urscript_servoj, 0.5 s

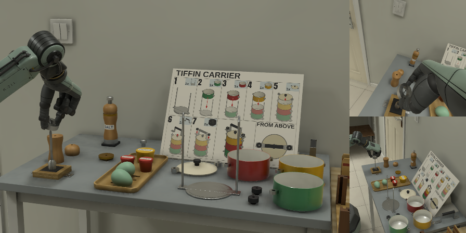R joints 50 4 120 36 -99 -20, 458 -216 157, 6 30 -95, 99 -17 0, 24, tips 19 26 149, 20 84 150, 8 54 75, -14 51 67. Torso joints 722. Camera -801 -901 489, 94 25 -22, 26 -97 1
servoj([0.8653, 0.0668, 2.0870, 0.6237, -1.7325, -0.3490])
rq_move(202)
set_thumb([0.019, 0.026, 0.149])
set_index([0.020, 0.084, 0.150])
set_middle([0.008, 0.054, 0.075])
set_ring([-0.014, 0.051, 0.067])
set_torso([0.722])

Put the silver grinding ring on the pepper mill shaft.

servoj([0.8640, -0.0070, 1.9097, 0.6136, -1.5252, -0.4941])
rq_move(235)
set_thumb([0.021, 0.040, 0.147])
set_index([0.022, 0.069, 0.147])
set_middle([0.008, 0.053, 0.076])
set_ring([-0.014, 0.052, 0.067])
